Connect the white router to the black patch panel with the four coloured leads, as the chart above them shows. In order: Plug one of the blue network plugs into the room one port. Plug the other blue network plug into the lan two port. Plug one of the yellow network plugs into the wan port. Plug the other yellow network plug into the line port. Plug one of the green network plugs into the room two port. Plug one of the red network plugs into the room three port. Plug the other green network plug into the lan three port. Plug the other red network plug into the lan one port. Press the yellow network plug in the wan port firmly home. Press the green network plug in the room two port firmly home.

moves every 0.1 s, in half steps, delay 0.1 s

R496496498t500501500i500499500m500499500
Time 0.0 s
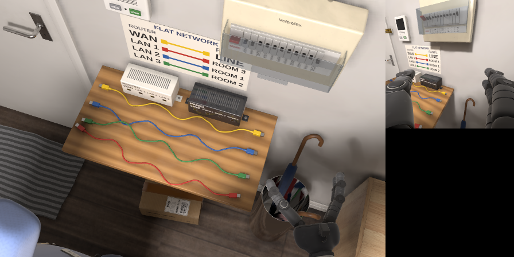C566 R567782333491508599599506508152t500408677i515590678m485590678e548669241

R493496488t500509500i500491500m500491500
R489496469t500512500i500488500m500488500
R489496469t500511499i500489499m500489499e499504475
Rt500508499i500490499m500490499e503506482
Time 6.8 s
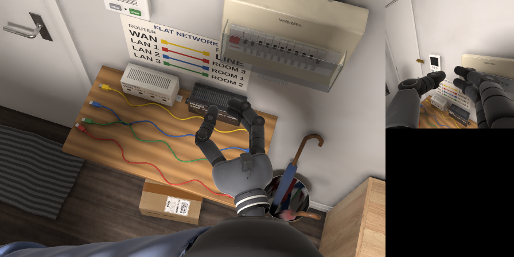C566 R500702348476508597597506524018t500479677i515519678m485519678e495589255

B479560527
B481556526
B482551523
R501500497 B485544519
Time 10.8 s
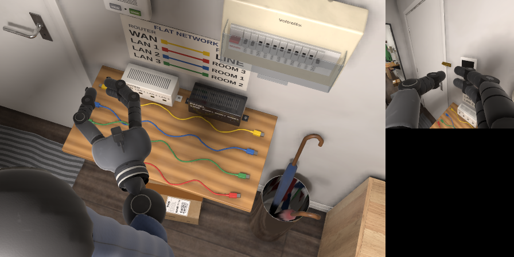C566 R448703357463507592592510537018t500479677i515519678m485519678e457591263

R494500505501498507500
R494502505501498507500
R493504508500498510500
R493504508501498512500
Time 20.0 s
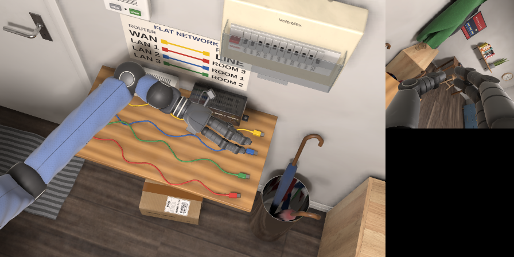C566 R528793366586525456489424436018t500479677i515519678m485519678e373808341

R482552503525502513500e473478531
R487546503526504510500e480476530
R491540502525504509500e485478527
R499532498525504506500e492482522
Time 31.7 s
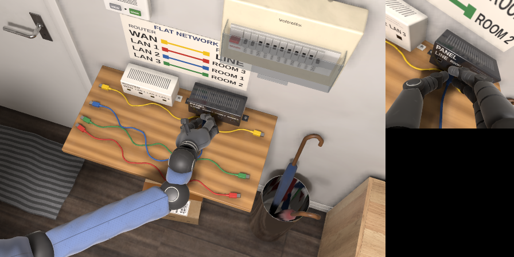C566 R503848407525560576593465497001t500486677i515505676m485515678e381829296

R501496507
R502496506
hold
hold
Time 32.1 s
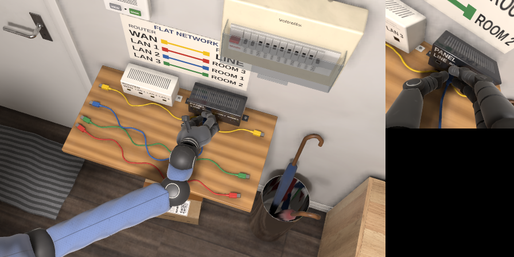C566 R503847409525560576594465497002t500486677i515506677m485515678e382828298

Rt500507497i500499499m500490496
Rt500508497i500497499m500489496
Rt500514494i500493497m500484494
Rt500518492i500490496m500481492
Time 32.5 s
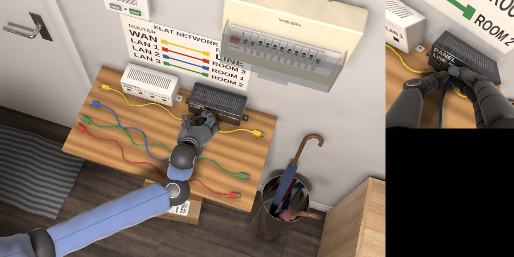C566 R503847409525560576594465497001t500486677i515505676m485515678e382828298

R498496501t500521490i500490495m500478490
R500496503t500523489i500490495m500476489
R501498507503500498500t500525487i500490494m500473487
R503500513509500495500t500524487
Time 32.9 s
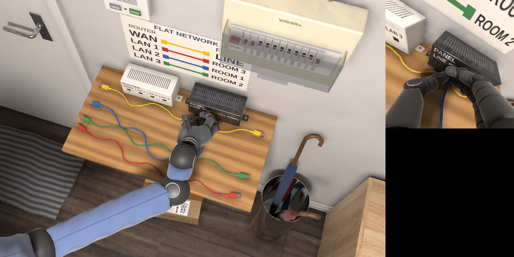C566 R503847409525560576594465497000t500488676i515499674m485515678e382828298

R503502518516500495500t500525487i500490494
R504504522525500493500t500527485m500475490
R506504521522500493500
R503500513512500496500
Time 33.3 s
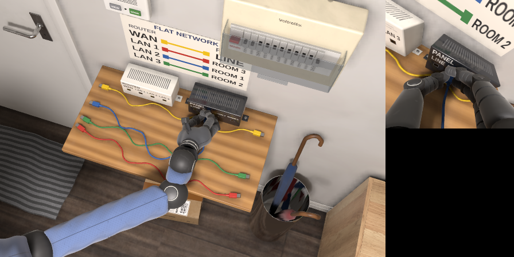C566 R504848411527551582592462493000t500489676i515499673m485515678e380829297

R498496504
R494496492
R493496488
hold
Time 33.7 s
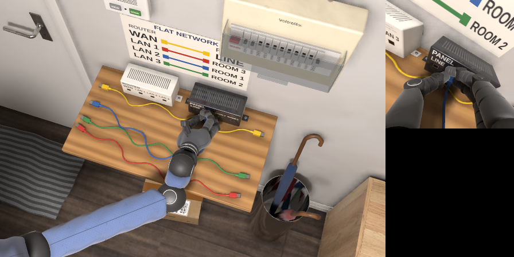C566 R504848411528547584592461491000t500489675i515499673m485516679e378829296

R495494491
Rt500524487i500490495m500472488
hold
R498496494t500513494i500495497m500485494
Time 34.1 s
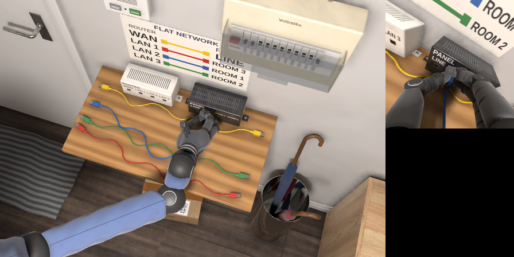C566 R504848411528546584592461492000t500490675i515499673m485517679e377829296

Rt500500499i500499500m500499500
Rt500499500i500501500m500502500
Rt500498500i500503500m500503500
R498496497t500497499i500504500m500503499
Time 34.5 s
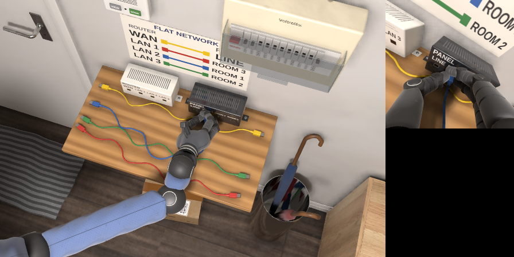C566 R504848411528546584592461492000t500488676i515500674m485519680e377829296

R499496498t500496500i500510502m500503499
Rt500495500i500512503m500500499
Rt500496501i500511503m500497499
Ri500508503
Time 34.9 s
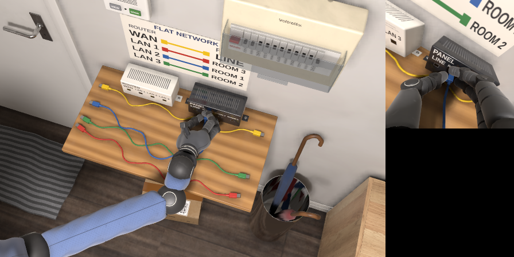C566 R504848410528546584592461492009t500484676i515509675m485521679e377829296

Ri500505502
R497496500i500503501
R498496501i500503501
R496486498t500497500i500506501m500501499
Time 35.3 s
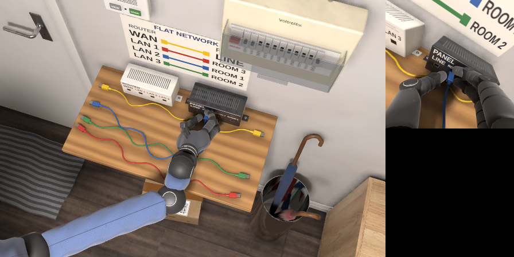C566 R504848410528546584592461492013t500482676i515515677m485519678e377829296

R488470491i500507501
R469458486i500507501m500501500
R445450487i500502500e461502502
R425452492502496499500i500499500e451502502
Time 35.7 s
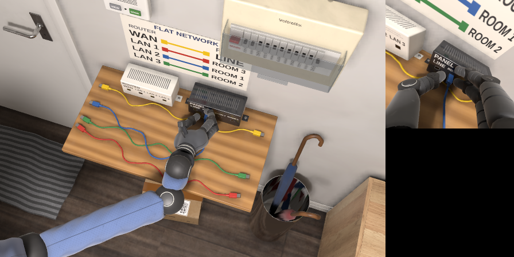C566 R501843409528546584592461491019t500479676i515521678m485520678e375830295

R416460499500492500500i500498500
R418472502500484500500i500498500
R429480507500472500500
R436486506498464501500e575504467
